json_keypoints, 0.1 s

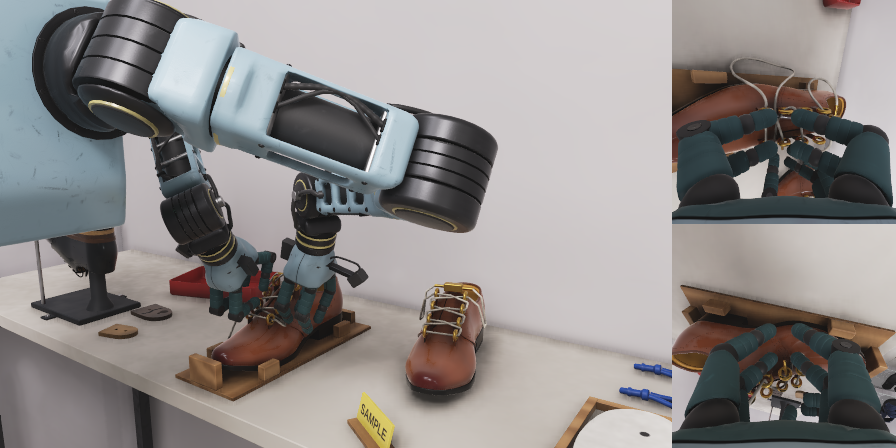R 427 -97 83, 15 33 -93, -97 -13 -20, 15, tips 19 -15 131, 19 16 131, -19 15 131, -19 -15 131. L 398 -13 107, 65 19 -74, 74 6 67, 11, tips 19 14 109, 19 -14 109, -19 -14 109, -19 14 109. Base. Camera -231 -683 396, 77 61 -18, 62 -79 -2
{"right": {"points": [408.6, -135.9, 194.9, 443.8, -94.4, 86.5, 410.0, -98.9, 79.4], "thumb": [18.6, -15.4, 131.2], "index": [18.6, 15.6, 131.3], "middle": [-18.6, 15.3, 131.1], "ring": [-18.6, -15.3, 131.0]}, "left": {"points": [320.5, -35.7, 195.2, 410.0, -12.2, 117.3, 386.9, -14.1, 96.4], "thumb": [18.6, 13.8, 109.2], "index": [18.6, -13.6, 109.2], "middle": [-18.6, -14.0, 108.9], "ring": [-18.6, 14.3, 109.0]}, "base": [0.0, 0.0, 0.000]}

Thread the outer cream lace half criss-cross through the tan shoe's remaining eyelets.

{"right": {"points": [395.0, -140.7, 186.5, 440.8, -91.4, 85.8, 408.7, -93.2, 75.9], "thumb": [18.6, -15.6, 131.0], "index": [18.6, 14.6, 131.3], "middle": [-18.6, 15.5, 131.3], "ring": [-18.6, -14.3, 131.0]}, "left": {"points": [320.3, -35.9, 195.2, 410.0, -12.4, 117.5, 386.5, -14.2, 96.3], "thumb": [18.6, 13.5, 109.2], "index": [18.6, -14.5, 109.3], "middle": [-18.6, -13.5, 108.9], "ring": [-18.6, 13.7, 109.0]}}
